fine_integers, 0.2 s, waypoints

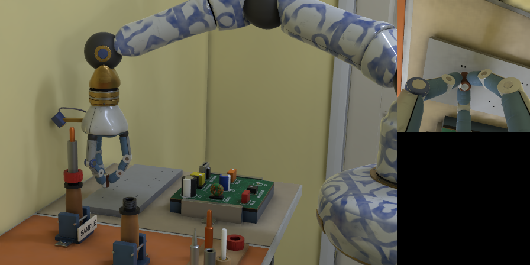R 621 -195 58, 0 0 -100, -48 -88 0, 9, tips 0 -11 145, 11 7 145, -11 7 146. Base. Camera 419 1029 455, 1 -97 -24, -100 -2 2
62074,-19462,5785,-30446,7710,-42,881,0,-1084,14544,1121,670,14547,-1142,682,14567,0,0,0

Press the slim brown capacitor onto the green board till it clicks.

60329,-19776,8148,-30980,5149,-39,2550,0,1441,12719,-2125,-1215,11665,2051,-1114,11779,8,0,3
